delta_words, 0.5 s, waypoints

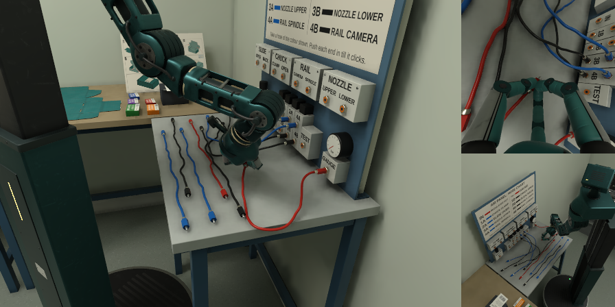R 50 391 729, 19 72 67, 93 -34 10, 1, tips 0 -11 150, 3 2 146, -10 6 151. Base. Camera 444, 1 46 89, 100 -2 0

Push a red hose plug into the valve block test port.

R right 17 up 1 away 3 cw 4 close 1t500512494i492496495m519489487 B500500500
